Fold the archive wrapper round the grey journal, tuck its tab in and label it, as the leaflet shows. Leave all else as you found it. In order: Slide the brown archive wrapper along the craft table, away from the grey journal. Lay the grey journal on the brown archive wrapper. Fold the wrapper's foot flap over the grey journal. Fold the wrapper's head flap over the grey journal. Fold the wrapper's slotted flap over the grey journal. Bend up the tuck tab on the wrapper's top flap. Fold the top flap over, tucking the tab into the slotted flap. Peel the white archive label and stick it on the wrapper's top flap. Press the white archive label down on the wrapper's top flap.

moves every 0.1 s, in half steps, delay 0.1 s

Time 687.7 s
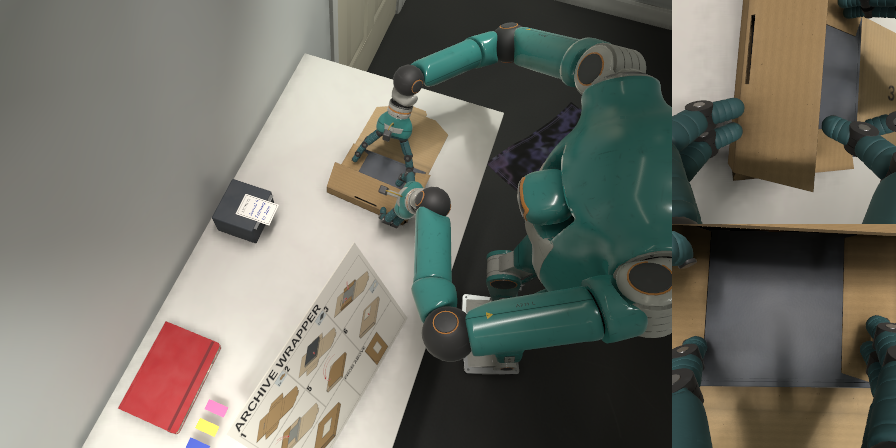C564 R525800439477587456408494538126t500425646i512574647m488573647e605756500 L532797412473582551538460583062t500539637i512462638m488456640e545732310

L514502527502504500500t500501502i500499502m500515500
L516496501498516506500m500517500e496486496
L518490471497526510500t500503504i500498504m500517502e496468468
Rm500490504 L523484447493532514500m500516501
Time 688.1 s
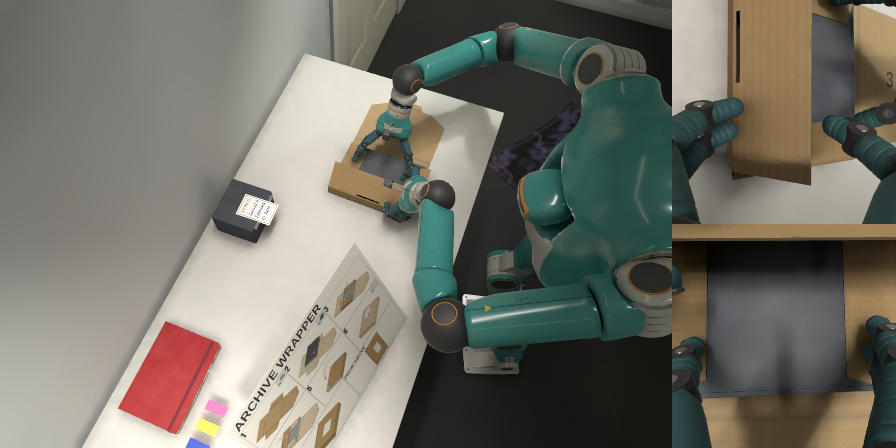C564 R525800439477587456407495537126t500424645i512574647m488576646e605756500 L535797415474582551543463582064t500540639i512461640m488457641e544731313

L520484435491532517500t500502504i500497504m500505504
Rm500490504 L514486437491532515500t500502502m500499503
Rm500489504 L505488446491532515500t500503503i500497503m500489504
L491490454489530517500m500487502
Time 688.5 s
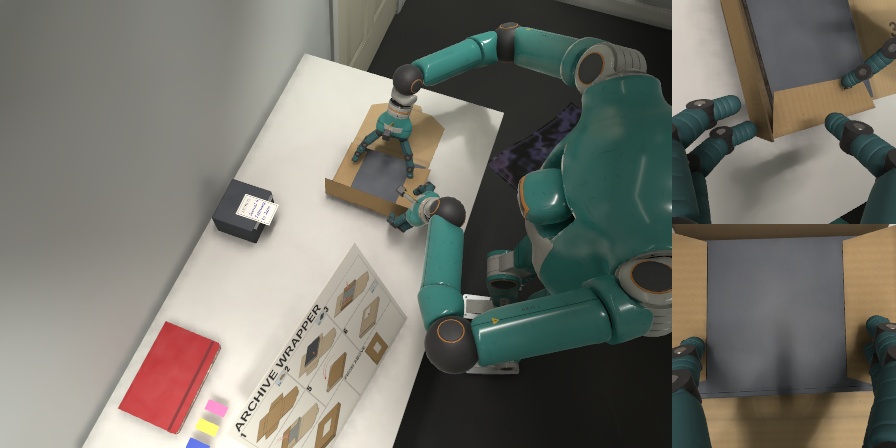C564 R525800439477587456407495537126t500424645i512574647m488576646e605756500 L540793402477582552565473571062t500543643i512458644m488470644e544723301

L484498461489528519500t500502502i500498502m500488501
Rm500488504 L478504463491526521500
L476508465491524521500t500502500i500498500m500495500
L476512467491524521500t500502500i500499500e503478484
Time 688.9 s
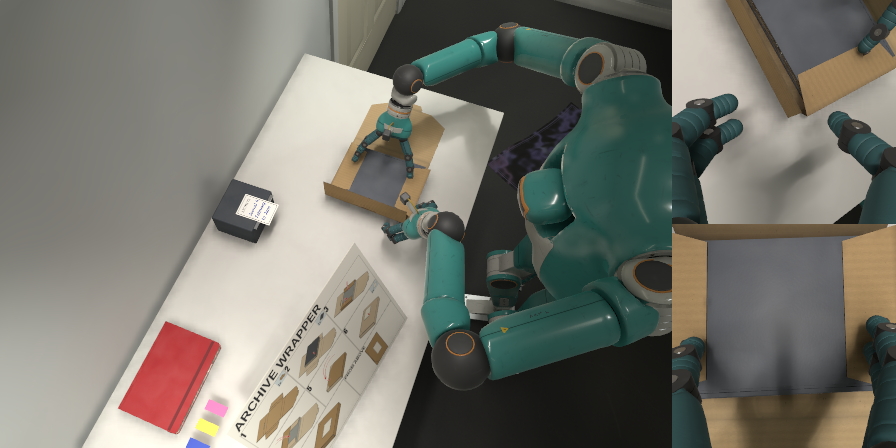C564 R525800439477587456407495537126t500424645i512574647m488576646e605756500 L537792393476583551582489556073t500546645i512455646m488456646e546716294

Rm500487505 L476516471491524521500t500503500i500497500m500496500
Rt500505502 L474518474491524523500
L473520478491524523500t500503500i500497500m500497500
Rm500487504 L463526484493522520500t500504500i500497500m500497500
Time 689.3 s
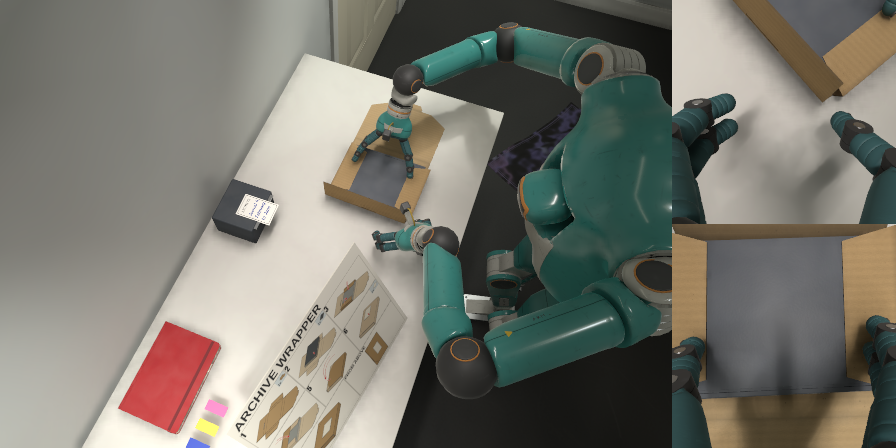C564 R525800439477587456407495538126t500424645i512574647m488575646e605756500 L532795386472582551591507540079t500548645i512453647m488452646e547713291

L456530495495518518500t500503500
Rm500486504 L463526512499510512500i500498500
Rt500506502 L474518526
L488510533500500502500
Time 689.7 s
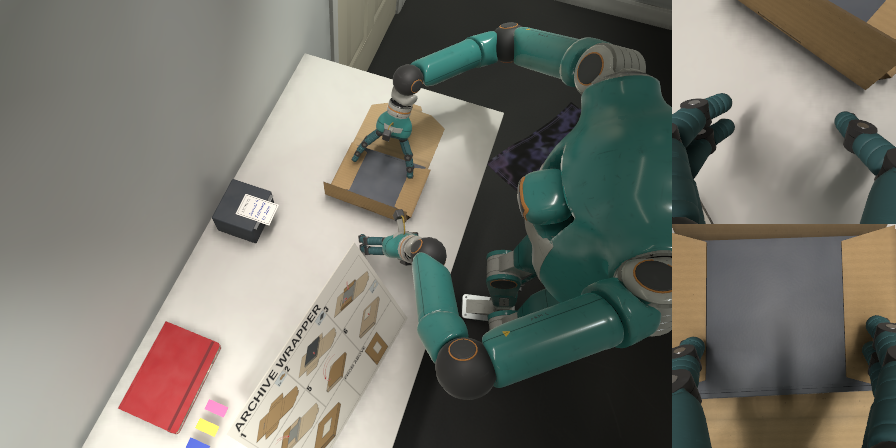C564 R525800439477587456407495538126t500424645i512574647m488575646e605756500 L524800385468579552594520527084t500552645i512450647m488450646e546715292

L500502534
Rm500486504 L508498530
L510492525e493494522
Rt500507503 L509488521
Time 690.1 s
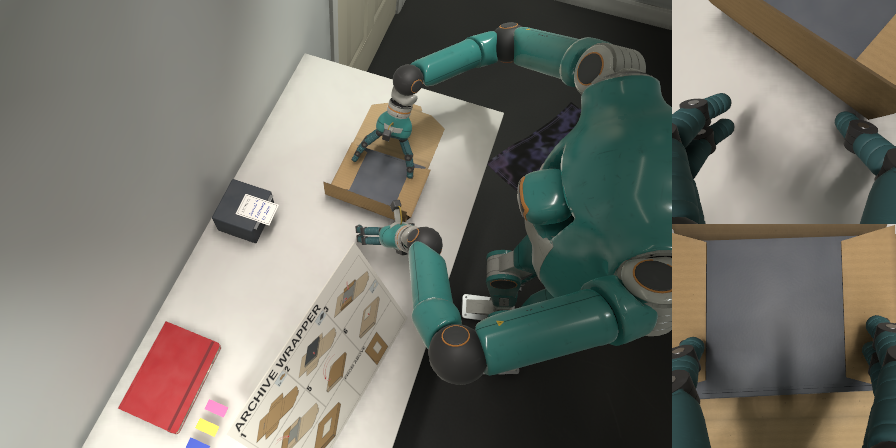C564 R525800439477587456407495538126t500424645i512574647m488575646e605756500 L523801392467579552594521527085t500552645i512450647m488450646e545717297

Rm500485505 L509486519
L509486517
L507490518
Rt500508503 L505498516
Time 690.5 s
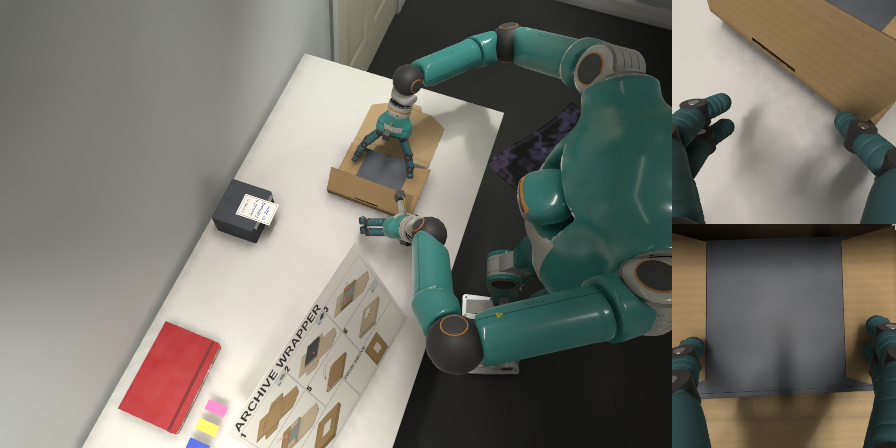C564 R525800439477587456407495538126t500424645i512574647m488575646e605756500 L525798396467579552594521527084t500551645i512450647m488450646e544715301

Rm500484505 L505504514t500501500
L503512510
L500516506
L500520502t500502500
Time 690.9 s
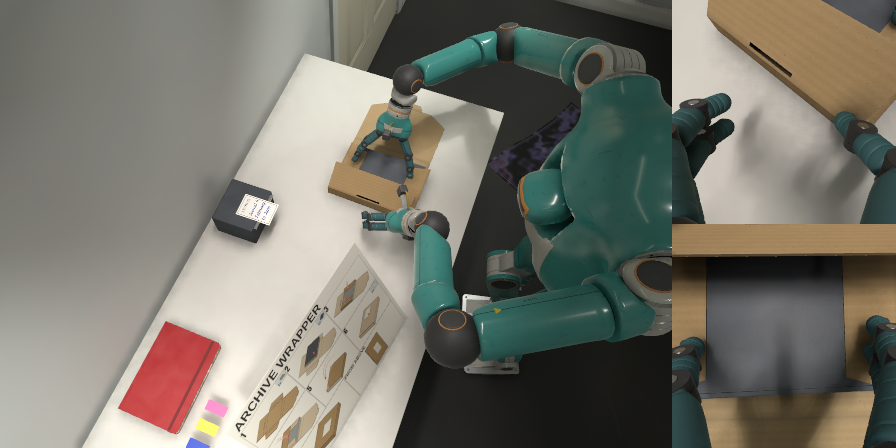C564 R525800439477587456407495537126t500424645i512574647m488575646e605756500 L526798399467579552594521527084t500551645i512450647m488450646e543716303

Rm500483506 L500526502t500503501
hold
Rt500508503 L496524500t500505501
Lt500507501
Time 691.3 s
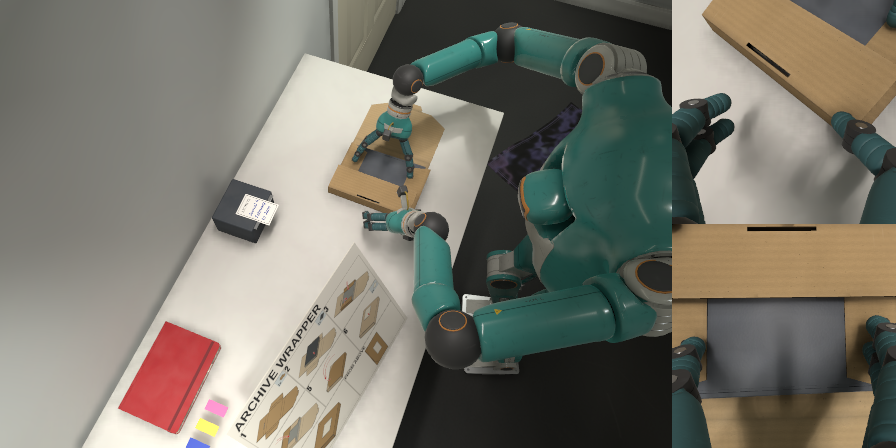C564 R525800439477587456407495537126t500424645i512574647m488575646e605756500 L527799400469579553595519527081t500548645i512450647m488450646e543717303

hold
Rm500482506 L496522500496498504500t500508501
L496518500t500508501
Rm500482505 L496514500t500509500
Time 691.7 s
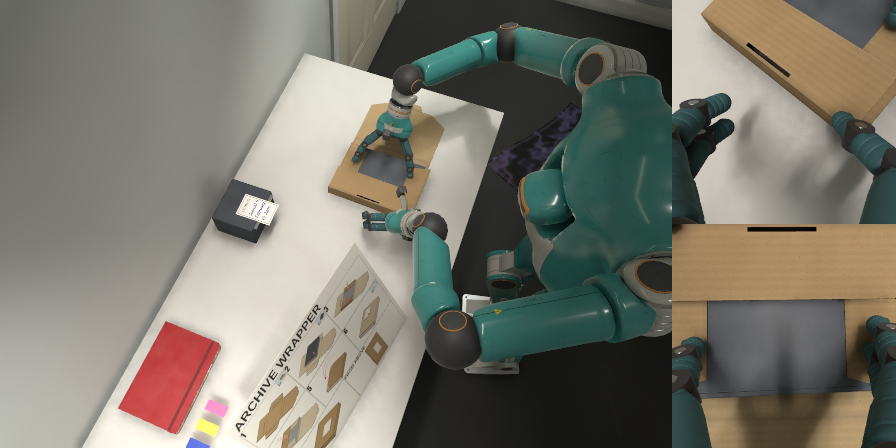C564 R525800439477587456407495537126t500424645i512574647m488575646e605756500 L527799399470579554595518526082t500549645i512450647m488450646e543717303

Rm500481505 L498512504t500509500
L500512506t500509500
L503512510
L505512512t500509500
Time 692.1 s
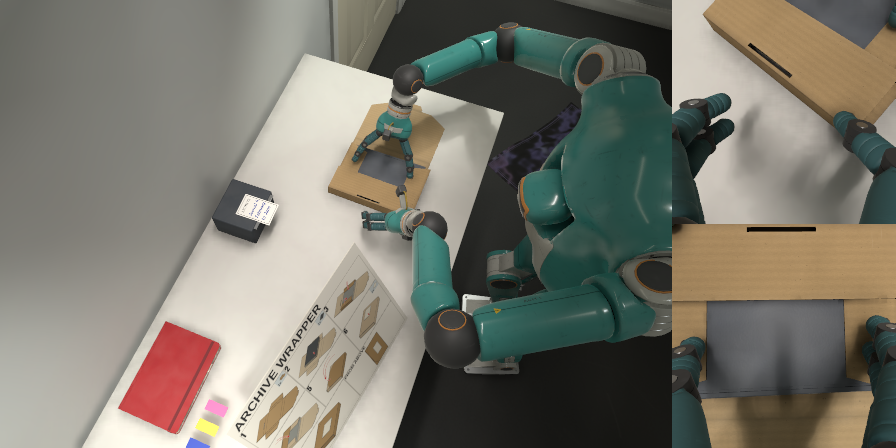C564 R525800439477587456407495537126t500424645i512574647m488575646e605756500 L527798399469579553595519527084t500551646i512450647m488450646e543716303

L505512516
L505514516t500510499
hold
L500518502t500507499
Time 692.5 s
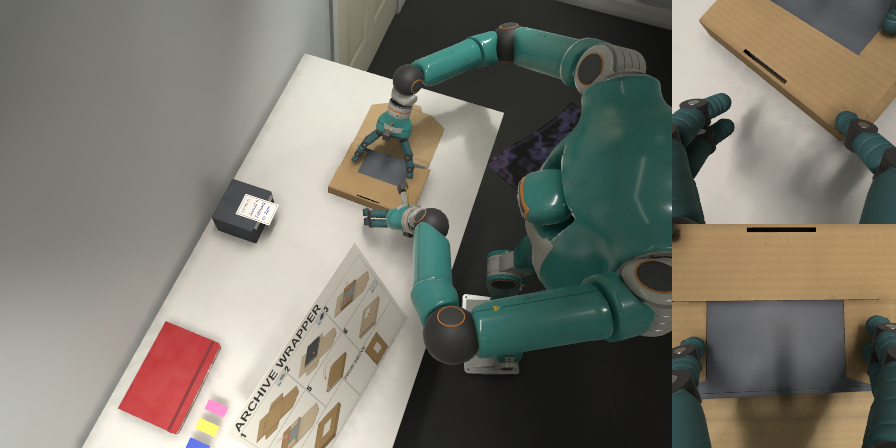C564 R525800439477587456407494537126t500424645i512574647m488574647e605756500 L527798402469579553595519526086t500553646i512450647m488450646e543717305

hold
hold
R502498496 Lt500506499
R502480496498502496500t500506502i500499500m500490503 L500518500
